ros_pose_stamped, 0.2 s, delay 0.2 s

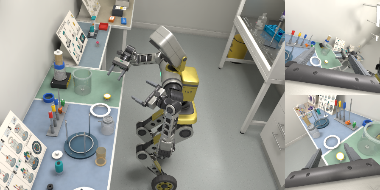R 410 -29 988, 44 70 -56, 86 -51 3, 72. L 255 312 1163, 75 -66 -7, -59 -71 37, 110. Base. Camera 369 1436 2048, -9 -77 -63, -99 1 12
right_pose: {position: {x: 0.4100, y: -0.0294, z: 0.9882}, orientation: {x: -0.765, y: -0.442, z: -0.414, w: 0.221}}
right_gripper: {position: 0.0720}
left_pose: {position: {x: 0.2551, y: 0.3125, z: 1.1628}, orientation: {x: 0.721, y: -0.123, z: 0.581, w: 0.357}}
left_gripper: {position: 0.1100}
base: {forward: 0.0000, left: 0.0000, turn_left: 0.000}

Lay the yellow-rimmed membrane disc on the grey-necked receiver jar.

right_pose: {position: {x: 0.4219, y: -0.0502, z: 0.9151}, orientation: {x: -0.818, y: -0.455, z: -0.308, w: 0.170}}
left_pose: {position: {x: 0.2552, y: 0.3124, z: 1.1628}, orientation: {x: 0.721, y: -0.123, z: 0.581, w: 0.357}}
